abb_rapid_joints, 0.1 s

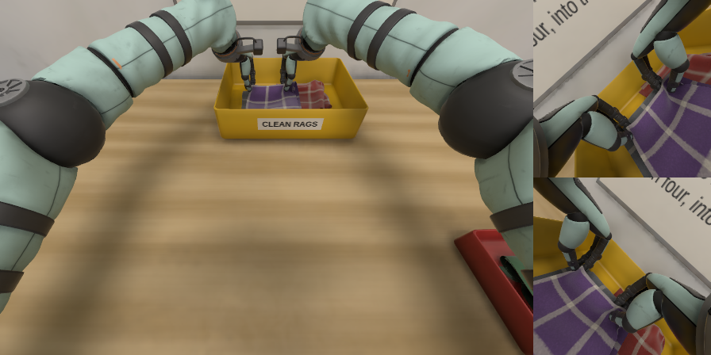R joints 122 32 -89 38 116 -62 41, 801 -51 45, 1 14 -99, 98 21 4, 3, tips 13 28 103, 18 43 105, 3 45 104. L joints 117 31 -73 40 101 -70 50, 798 45 42, 2 -14 -99, -99 15 -4, 0, tips 12 -33 103, 19 -46 106, 3 -44 104. Torso joints 78. Base. Head 0 30. Camera 280 0 304, 61 0 -79, 0 -100 0
T_ROB_R: MoveAbsJ [122.2,32.1,-88.9,37.6,116.4,-62.4,40.8], vmax, fine, tool0;
T_ROB_R: g_MoveTo 3.3;
T_ROB_R: Set_thumb [13.5,28.1,103.2];
T_ROB_R: Set_index [18.1,43.2,104.8];
T_ROB_R: Set_middle [3.2,44.6,104.2];
T_ROB_L: MoveAbsJ [117.3,31.3,-73.1,40.1,100.7,-69.7,49.8], vmax, fine, tool0;
T_ROB_L: g_MoveTo 0.0;
T_ROB_L: Set_thumb [12.0,-33.4,103.2];
T_ROB_L: Set_index [18.6,-45.7,105.5];
T_ROB_L: Set_middle [2.5,-44.4,104.4];
Set_torso [78.4];
Set_base [0.0,0.0,0.0];
Set_head [0.0,29.9];

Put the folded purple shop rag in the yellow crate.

T_ROB_R: MoveAbsJ [122.2,32.3,-89.2,38.1,115.5,-61.2,40.8], vmax, fine, tool0;
T_ROB_R: g_MoveTo 22.6;
T_ROB_R: Set_thumb [12.8,21.8,104.2];
T_ROB_R: Set_index [17.1,57.7,105.4];
T_ROB_R: Set_middle [3.4,55.2,104.9];
T_ROB_L: MoveAbsJ [117.2,31.7,-73.4,40.7,99.7,-68.7,50.0], vmax, fine, tool0;
T_ROB_L: g_MoveTo 24.6;
T_ROB_L: Set_thumb [12.5,-20.2,104.4];
T_ROB_L: Set_index [17.6,-59.1,105.1];
T_ROB_L: Set_middle [3.0,-56.2,105.2];
Set_head [0.0,29.8];
